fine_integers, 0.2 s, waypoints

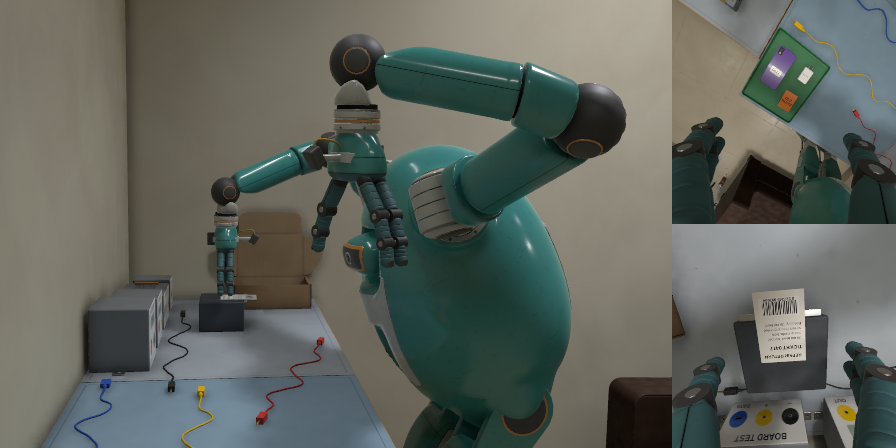R 408 -493 869, -1 -1 -100, 5 100 -1, 126, tips 0 -75 146, 12 74 146, -12 74 146. L 266 471 1092, 0 0 -100, 50 -87 0, 126, tips 0 75 145, 12 -74 147, -12 -74 147. Base. Camera 450 1436 1224, -16 -98 -10, -99 16 1
40791,-49298,86852,-859,-31324,89,12610,0,-7508,14563,1151,7437,14633,-1152,7437,14634,26552,47142,109154,30311,8123,50,12610,0,7513,14545,1151,-7404,14656,-1152,-7404,14655,0,0,0

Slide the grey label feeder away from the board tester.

40929,-49230,86812,-897,-31330,42,12610,0,-7410,14574,1151,7358,14647,-1151,7358,14648,26562,47155,109158,30308,8125,51,12610,0,7514,14545,1151,-7404,14656,-1152,-7404,14656,0,-20,0
